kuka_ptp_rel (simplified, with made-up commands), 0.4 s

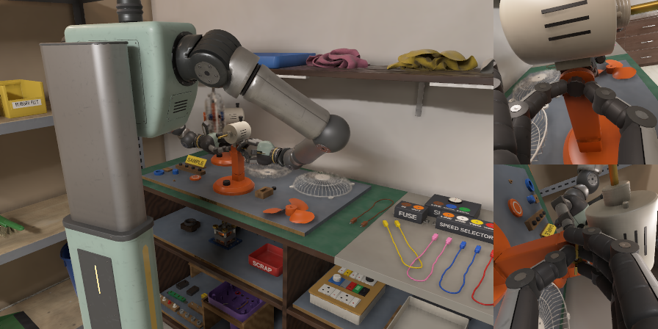R joints 32 52 -67 91 -7 43 57, 524 -78 961, 23 97 0, 22 -5 97, 0, tips 0 -8 144, 23 -3 143, 0 8 147, -23 6 146. L joints 54 28 -81 59 -32 66 105, 551 -9 957, -18 -98 2, -95 17 -26, 14, tips 0 17 144, 23 -87 142, 0 -15 146, -23 -87 142. Torso joints 808. Base. Camera -755 -717 1369, 85 42 -31, 43 -90 -2

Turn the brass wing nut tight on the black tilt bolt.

R: PTP_REL {A1 -1.33, A2 -0.22, A3 2.40, A4 0.32, A5 -1.80, A6 -0.35, A7 10.80}
R: SET_thumb({thumb_x 0.0, thumb_y -3.6, thumb_z 2.2})
R: SET_middle({middle_x 0.0, middle_y 3.0, middle_z 1.5})
R: SET_ring({ring_x 0.0, ring_y 2.4, ring_z 0.9})
L: GRIP(0.0)
